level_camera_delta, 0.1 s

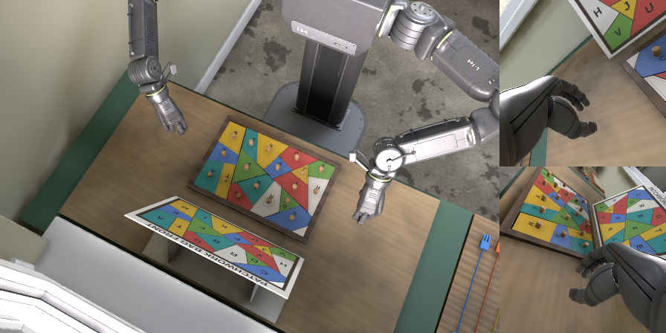R -231 1181 624, 0 100 0, 58 0 -82, 26, tips 12 20 104, 20 59 105, 6 59 105, -8 33 55, -18 33 50. L 283 1181 358, 0 100 0, 29 0 96, 27, tips 13 -20 105, 20 -59 105, 5 -59 105, -8 -34 56, -18 -33 50. Base. Camera 1280, -1 92 38, 100 1 0

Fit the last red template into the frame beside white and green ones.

done
